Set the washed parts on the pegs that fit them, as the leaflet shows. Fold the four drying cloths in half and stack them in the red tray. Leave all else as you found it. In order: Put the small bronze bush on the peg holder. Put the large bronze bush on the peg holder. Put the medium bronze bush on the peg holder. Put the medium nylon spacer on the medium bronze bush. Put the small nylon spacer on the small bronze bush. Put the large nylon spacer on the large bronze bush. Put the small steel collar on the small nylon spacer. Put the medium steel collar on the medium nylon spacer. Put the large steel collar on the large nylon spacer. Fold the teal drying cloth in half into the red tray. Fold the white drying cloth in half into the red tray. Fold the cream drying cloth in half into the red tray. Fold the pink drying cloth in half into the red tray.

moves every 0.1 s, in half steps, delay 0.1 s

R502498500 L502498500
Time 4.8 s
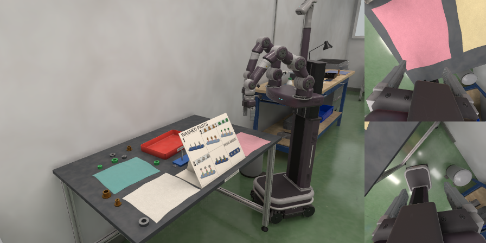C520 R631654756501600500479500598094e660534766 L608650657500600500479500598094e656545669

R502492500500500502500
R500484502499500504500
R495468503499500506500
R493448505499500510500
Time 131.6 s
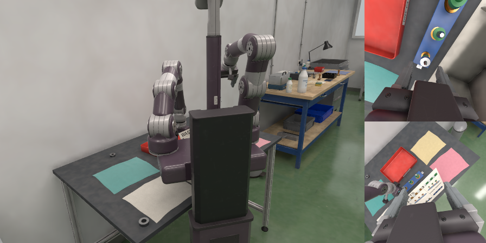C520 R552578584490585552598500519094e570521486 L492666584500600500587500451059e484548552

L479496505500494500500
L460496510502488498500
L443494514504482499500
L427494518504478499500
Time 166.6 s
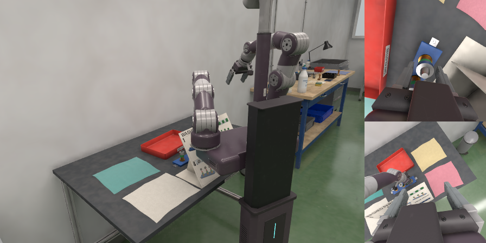C520 R573578609477585548590500543094e615521519 L521677615500600500587500451063e520564573

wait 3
L500490498
L500478498
L500460498
L500448498
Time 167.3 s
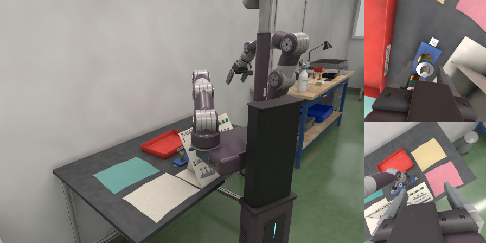C520 R573578609477585548590500543094e615521519 L522675615500600500587500451063e520563572

L500452498
L498468498
L498484500
hold
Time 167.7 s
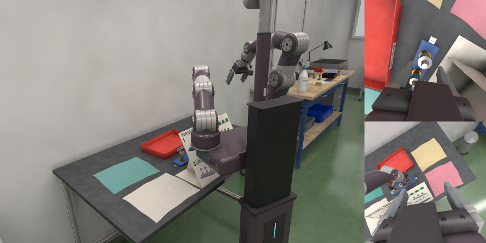C520 R573578609477585548590500543094e615521519 L522666615500600500587500451063e520557569

L500498498
hold
hold
R501490496e500492500 L500490498e499488504
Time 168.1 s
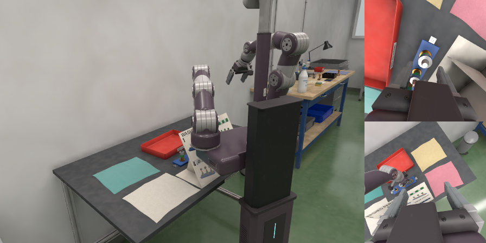C520 R573578609477585548590500543094e615521519 L522666615500600500587500451063e520557569

R500476498e500478500 L500476498e499474504
R498460498e500464500 L500460498e500462502
R499448496e500458500 L498448498e500452498
R501444496e500456498 L498444498e499450496
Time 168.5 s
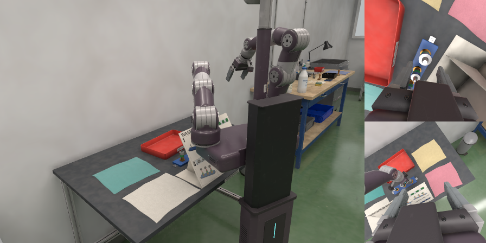C520 R573572609477585548590500543094e615517519 L522660615500600500587500451063e520552569

R501450496e500456500 L500450498e500454498
R498454498e500456500 L500454498e500458500
R498458498e500456500 L500458498e500458502
R500456498e500456500 L498456498e500456500
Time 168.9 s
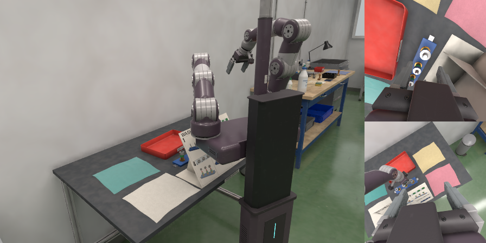C520 R573562609477585548590500543094e615508519 L522649615500600500587500451063e520542569

R500456498e500456500 L500456498e500458500
R499456496e500456500 L500456498e500458500
R499464496e500456500 L501464496e499462504
R501478496e500468500 L499480496e499476506
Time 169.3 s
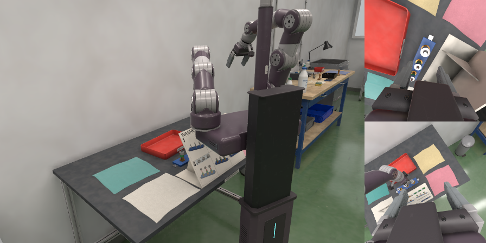C520 R573553609477585548590500543094e615499519 L522641615500600500587500451063e520533569

hold
hold
R498498498 L500496498
hold
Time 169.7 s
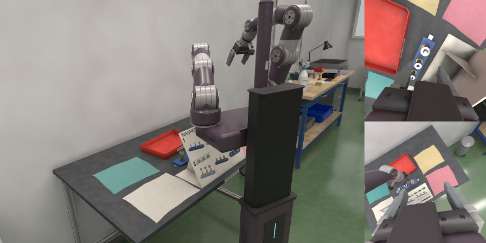C520 R573552609477585548590500543094e615495519 L521640615500600500587500451063e520530570

hold
B501504503
B503513511
B506526521
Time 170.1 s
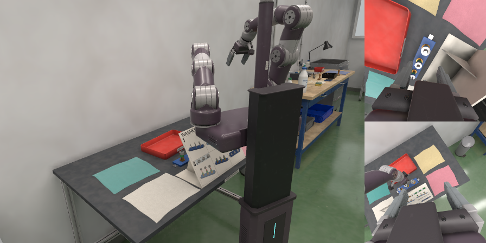C520 R572552609476585548590501544094e615495519 L521639615500600500588500452063e520530569

B508539531
L486500496 B510550539
B511558546
B512563551
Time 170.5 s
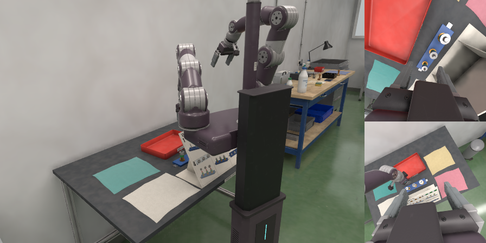C520 R545552604472585545585500552094e600495519 L493639605500600500592500460063e500530561

B512565553
B512564551
B511559547
B510552542
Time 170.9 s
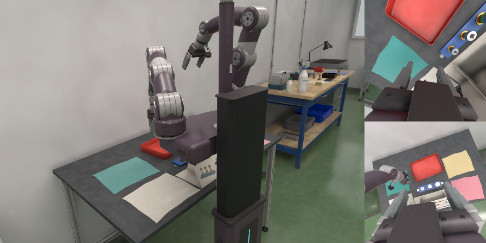C520 R505552592466585541577500564094e572495516 L454639585500600500597500474063e468530543

B508542534
B506530525
B503517514
hold
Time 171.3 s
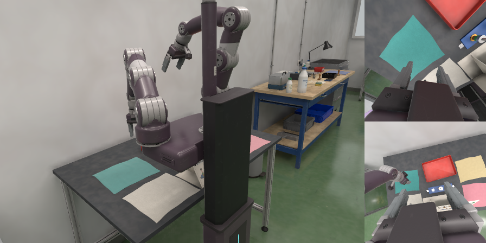C520 R481552581463585538571500571094e554495511 L431639569501600500599500483063e447530528

hold
hold
hold
hold
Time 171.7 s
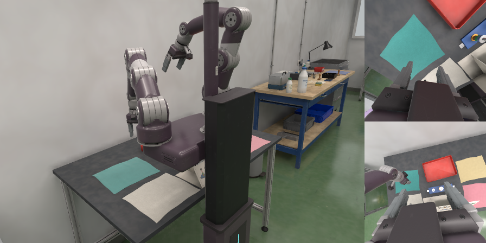C520 R483552582462585537570500571094e552495511 L432639570500600500599500483063e446530526

hold
hold
hold
hold
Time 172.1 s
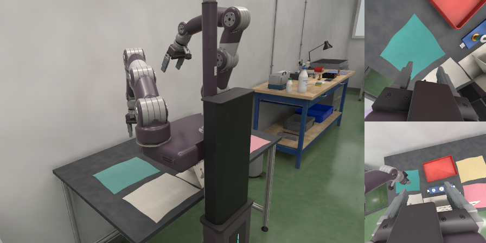C520 R482552581462585537570500571094e552495511 L431639569500600500599500483063e445530526

hold
R496506497498504500460 L497500495500502500495
R490516499498508500460 L489502490500504500500
R480534501494512497460 L480504483500506500495
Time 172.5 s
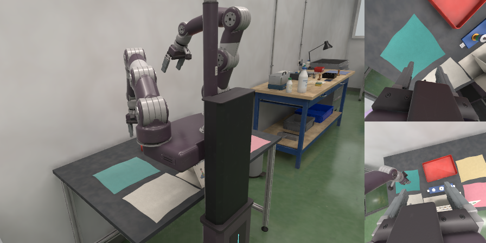C520 R482553581463585537572501570079e552495511 L431640569500600500598500482058e445530526

R473550504492518497486 L473506478500510500500
R465564507488526496500 L465508475500512500497
R461572506486530496500 L462510470500514500500
R461576506486530496500 L460510468500516500500
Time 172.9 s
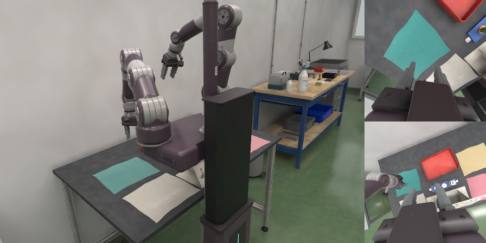C520 R476564583471589536582503558050e546492520 L425641565500600500597500475050e442530525

R461576504488530496500 L460510468500516500500
R461576504488530496500 L460510468500516500500
R461576504486530496500 L462510468500516500500
R461576506486530498500 L462510468500514500500
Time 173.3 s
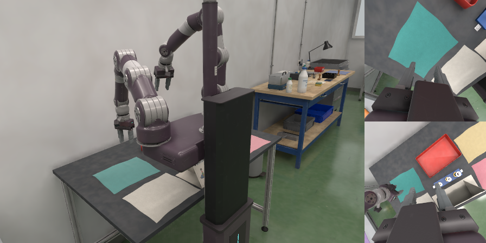C520 R467581585482593533592504538050e530491532 L416644559501600500593499464050e436531523

R461576504486530498500 L462512470500514502500
R463576505488530496500 L466514473500516502500
R465576503488530496500 L468514473500516500500
R467576501486530496500 L469516473500516500500
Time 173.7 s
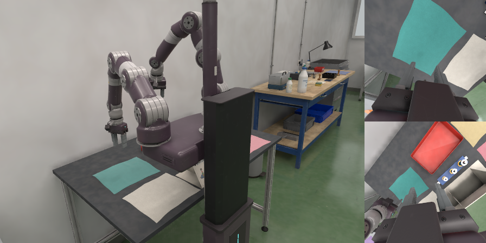C520 R459597586493596527598503517050e512495542 L409647553500600500589500454050e430532520

R470578500486530498500 L471518476500514500500
R470578500488530498500 L473520478500514502500
R470578500488530498500 L475520480500514502500
R470580498490530501500 L476522482500512500500
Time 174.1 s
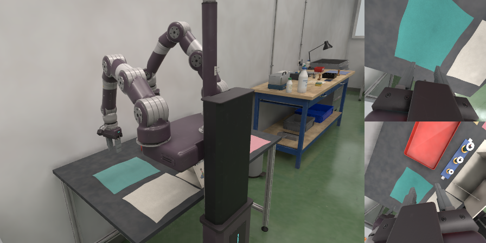C520 R452613586501598519600500495050e496505551 L402651549500600500583500444050e425535518

R470582498493530503500 L476526482500510500500
R472584496495530505500 L478528485502508500500
R473584494495528505500 L482530485502508502500
R475582494495528505500 L486532486500508502500
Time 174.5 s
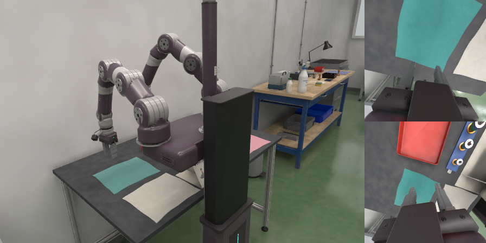C520 R446631586503599513596500474050e483517557 L397657546501600500579500439050e421540517

R477584493493528505500 L488534488500510502500
R479584493493530505500 L489536492500510500500
R479584493495528505500 L489536492500508500500
R481584491495528505500 L491536493500508500500
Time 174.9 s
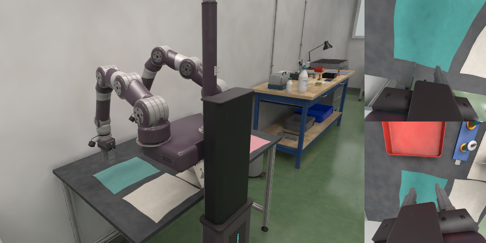C520 R441648585504600508589500454050e474531561 L394665544500600500575500433050e417546518

R481586489495530507500 L491538493500508500500
R481586489493530507500 L491538493500508500500
R479582491493528505500 L491536495502508502500
R481576493495526505500 L493534495502508502500
